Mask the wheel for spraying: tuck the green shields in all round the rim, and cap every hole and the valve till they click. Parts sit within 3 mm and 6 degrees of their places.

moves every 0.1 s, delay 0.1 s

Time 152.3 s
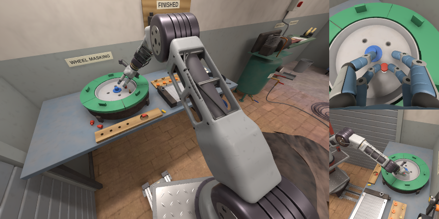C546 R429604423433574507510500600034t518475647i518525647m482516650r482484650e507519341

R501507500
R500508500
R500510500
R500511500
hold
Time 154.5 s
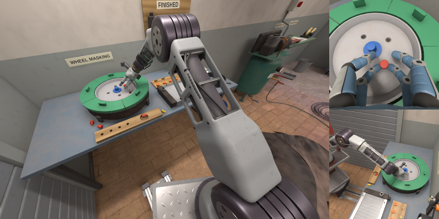C546 R431607423433574507510500600034t518475647i518525647m482515650r482484650e508520341

Rm500510499r500490499
Rm500500498r500500498
Rm500496498r500504498
Rr500504498
hold
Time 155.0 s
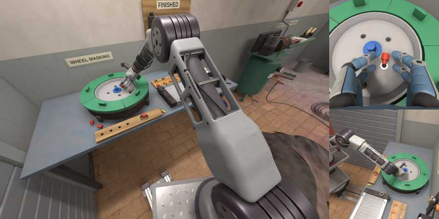C546 R431608423433574506510500600034t518475647i518525647m482527648r482473648e508520341

Rm500499499
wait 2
R497493500
R495487500
R494485500
R496490500
R498494500
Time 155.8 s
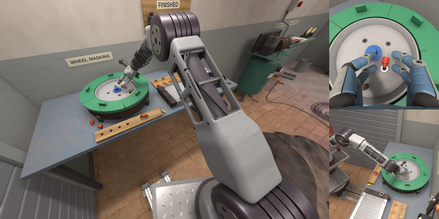C546 R429602423433574507510500600034t518475647i518525647m482526647r482474647e507518340

hold
hold
hold
R497498501499501498500t500498500i500502500m500501500
R495496502498502495500
R493496503497504491500
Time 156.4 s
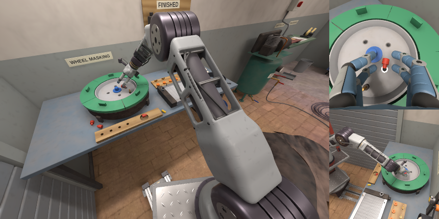C546 R428602423434575506510500599034t518475647i518525647m482526647r482474647e507518340

R493497504496505488500
R492499504495506485500
R492500505494507483500
R492501504494507485500
R495501504494507487500
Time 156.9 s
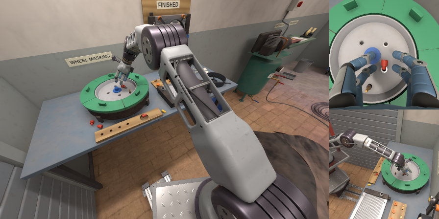C546 R425601425456590505521505598038t518473647i518527647m482527647r482474647e498530342

R496501503495505490500
R497502502497504493500
R498501501498503496500
hold
R499501500499500498500
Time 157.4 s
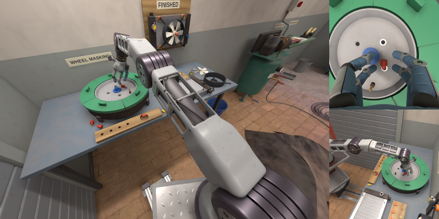C546 R424601426468595502530508595038t518473647i518527647m482527647r482474647e492546345

hold
hold
hold
hold
hold
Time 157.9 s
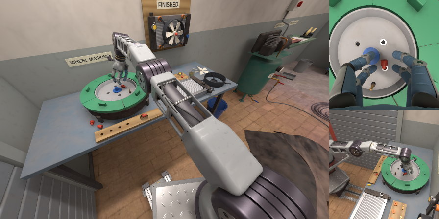C546 R423601426470595501530508595038t518473647i518527647m482527647r482474647e492550345

hold
R499507501t500502499i500497499m500498499r500503499
R497514502t500506498i500492498m500492498r500509497
R497517501t500502500i500498500m500498500r500503500
R497513501t500504499i500495499m500495499r500506499
R498510501t500498501i500503501m500503501r500496501
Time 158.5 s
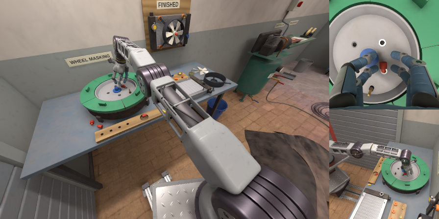C546 R423606427470595501530509595029t518477646i518522646m482522646r482479645e491554346

R498512501
R499505500m500503501
hold
hold
hold
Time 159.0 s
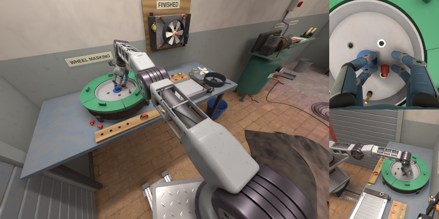C546 R422610427470595501530508595033t518475647i518525647m482525647r482476647e491558346

Rr500502501
Rm500498501
hold
Rr500503500
Rm500498501r500503500
Rr500503500
Rr500503500
Rm500498500r500504500
hold
Rr500504499
Rr500504499
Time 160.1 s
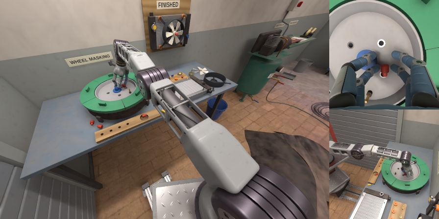C546 R422609427470595501530508595033t518475647i518525647m482523648r482482647e491557346

Rr500504499
Rr500504499
Rr500504499
hold
Rr500503500
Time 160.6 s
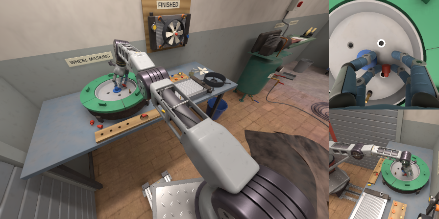C546 R422609427470595501530508595033t518475647i518525647m482524648r482487646e490557346

Rr500503500
R499501500501501501500
R499501500503501502500
R500501498506501503500m500499500r500503499
R501501498507501503500
